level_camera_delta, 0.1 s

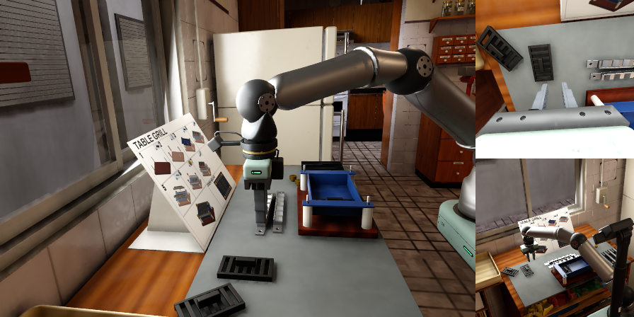R 34 286 568, 1 100 0, 17 -1 99, 27. Base. Camera 410, -1 29 96, 100 5 0

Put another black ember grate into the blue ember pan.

R471521477500500501500 B500500500
